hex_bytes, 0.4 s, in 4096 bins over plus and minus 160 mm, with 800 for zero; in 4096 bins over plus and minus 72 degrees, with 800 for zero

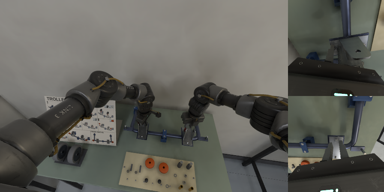R 267 703 412, 0 100 1, 99 0 11, 20. L 1 735 450, 0 100 0, -52 0 -86, 14. Base. Camera 816, 0 73 69, 100 0 0

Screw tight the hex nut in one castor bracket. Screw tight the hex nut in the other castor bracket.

85280875C800800800D077F77FA8007FD8047FCBD6800800800
